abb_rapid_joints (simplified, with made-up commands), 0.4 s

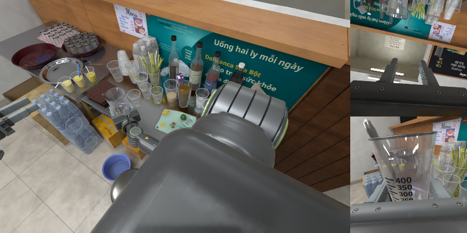R joints 0 3 90 -76 -28 -100, 580 -348 229, 88 -46 -9, -46 -89 0, 75. L joints 53 -3 53 83 -78 -68, 652 -102 435, -1 -99 -12, 99 0 -12, 45. Torso joints 864. Camera 95 -64 817, 31 -51 -80, -85 -53 0
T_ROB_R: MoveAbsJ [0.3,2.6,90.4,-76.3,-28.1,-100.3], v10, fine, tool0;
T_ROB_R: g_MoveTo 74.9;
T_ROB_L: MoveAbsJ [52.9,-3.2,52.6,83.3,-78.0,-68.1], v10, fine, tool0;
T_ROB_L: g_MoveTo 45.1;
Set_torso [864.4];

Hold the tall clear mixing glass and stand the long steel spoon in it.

T_ROB_R: MoveAbsJ [-0.6,5.9,74.2,-100.7,-33.4,-66.9], v300, fine, tool0;
T_ROB_R: g_MoveTo 68.9;
T_ROB_L: MoveAbsJ [52.9,-3.2,52.5,83.3,-78.0,-68.2], v10, fine, tool0;
